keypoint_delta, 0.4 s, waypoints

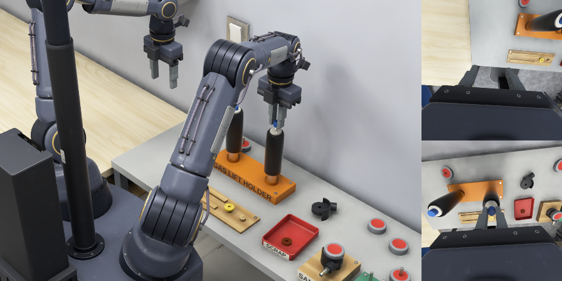R 190 1003 1500, 0 100 0, 71 0 -70, 17. L -118 955 1637, 0 100 0, 71 0 -70, 66. Base. Camera 1240, 1 58 81, 100 -1 0

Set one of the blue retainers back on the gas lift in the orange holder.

R500505500512501489488501512 B500500500
